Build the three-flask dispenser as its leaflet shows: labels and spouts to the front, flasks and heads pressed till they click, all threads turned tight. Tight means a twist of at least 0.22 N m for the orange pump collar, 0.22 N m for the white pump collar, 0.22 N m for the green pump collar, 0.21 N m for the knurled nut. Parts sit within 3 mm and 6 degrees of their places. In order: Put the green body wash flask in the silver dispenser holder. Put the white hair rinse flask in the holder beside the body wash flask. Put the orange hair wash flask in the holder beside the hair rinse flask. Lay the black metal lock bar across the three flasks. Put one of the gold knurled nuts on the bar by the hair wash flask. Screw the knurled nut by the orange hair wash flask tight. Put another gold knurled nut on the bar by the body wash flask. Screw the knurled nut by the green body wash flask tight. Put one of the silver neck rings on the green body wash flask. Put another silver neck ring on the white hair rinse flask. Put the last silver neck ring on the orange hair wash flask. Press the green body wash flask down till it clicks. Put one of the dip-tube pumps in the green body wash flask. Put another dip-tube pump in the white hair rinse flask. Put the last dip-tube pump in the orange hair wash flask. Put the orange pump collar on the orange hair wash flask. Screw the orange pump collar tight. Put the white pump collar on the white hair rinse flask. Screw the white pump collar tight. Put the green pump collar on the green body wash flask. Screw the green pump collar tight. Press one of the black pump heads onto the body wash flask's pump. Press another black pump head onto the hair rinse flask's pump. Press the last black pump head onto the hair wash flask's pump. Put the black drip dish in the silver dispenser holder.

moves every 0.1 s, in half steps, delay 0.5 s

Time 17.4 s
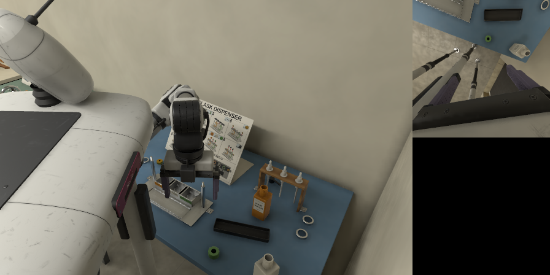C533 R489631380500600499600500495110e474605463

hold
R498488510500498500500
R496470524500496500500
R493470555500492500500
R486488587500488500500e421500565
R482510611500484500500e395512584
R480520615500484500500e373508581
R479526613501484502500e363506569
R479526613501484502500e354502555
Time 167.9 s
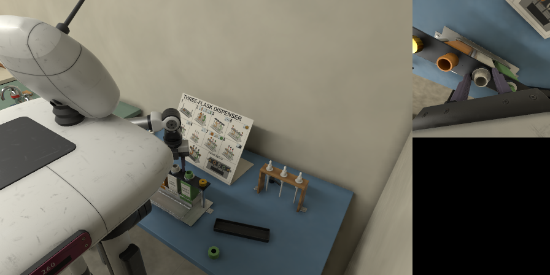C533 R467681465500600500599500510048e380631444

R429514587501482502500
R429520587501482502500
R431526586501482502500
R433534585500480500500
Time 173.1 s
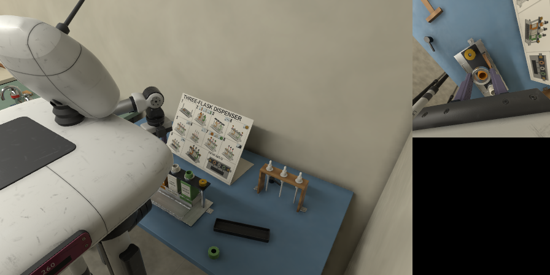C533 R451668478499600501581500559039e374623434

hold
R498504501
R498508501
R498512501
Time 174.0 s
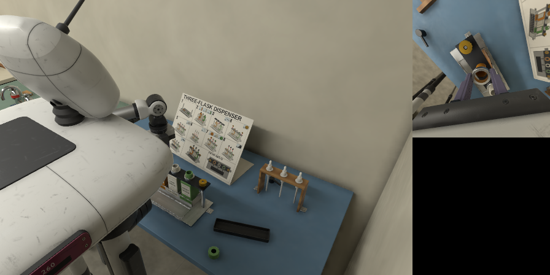C533 R453674475500600500581500559039e373626435

R500512500
R500512500
R500512500
R500512500
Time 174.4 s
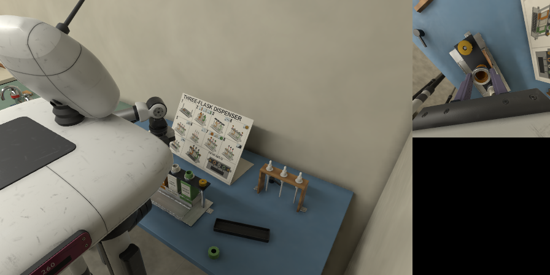C533 R453677475500600500581500559039e373627435

R500512500
R500512500
R500512500
R500512500500500500510
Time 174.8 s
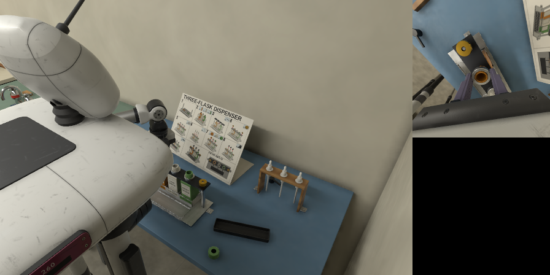C533 R453679475500600500581500559039e373628435

hold
hold
hold
hold
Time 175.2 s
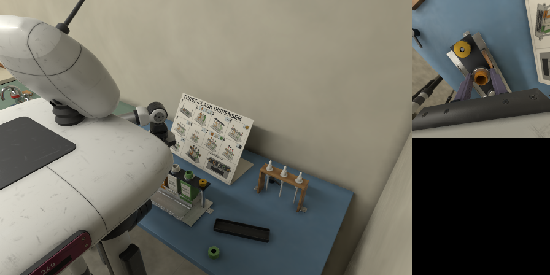C533 R453681475500600500581500559039e373629435

hold
hold
hold
R500474500
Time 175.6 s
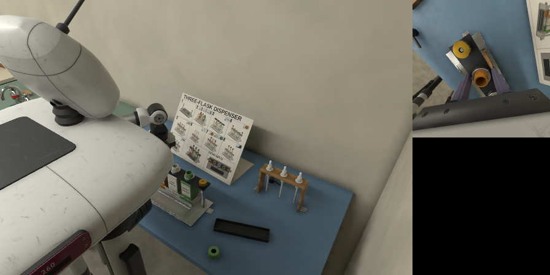C533 R453683475500600500581500559049e373630435

R504446498
R520428487
R540432471500500500495
R566456451
R584484438
R594506431
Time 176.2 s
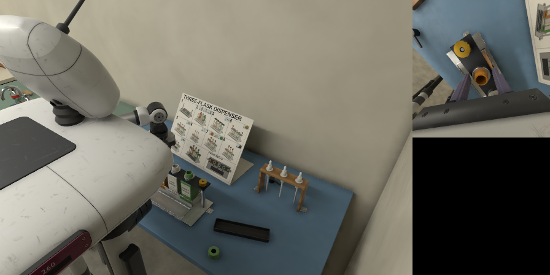C533 R453680475500600500581500559049e373629435

R590514433
R572522446
R547526463
R523520483
